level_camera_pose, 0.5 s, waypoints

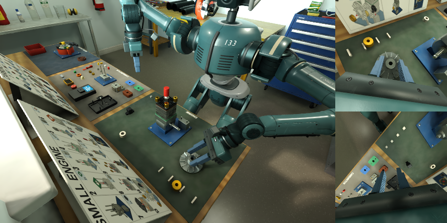R -129 342 680, 0 100 0, 26 0 -97, 30. L 97 488 314, -70 71 -4, -6 0 100, 39. Base. Camera 528, 1 67 75, 100 -2 0
R468586420500600500526500403030 L524622329430571496494500600039 B500500500

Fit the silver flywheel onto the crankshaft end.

L524623329430571496494500600020
